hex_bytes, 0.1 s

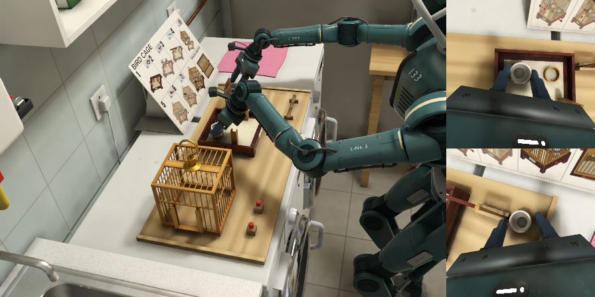R -50 958 1470, -56 82 -13, -23 0 97, 60. L -106 929 1187, -52 82 26, 45 1 89, 41. Base. Camera 1852, -6 65 76, 100 9 0

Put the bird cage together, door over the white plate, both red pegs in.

80080080080080080075181D8007D6800800800A82800800800
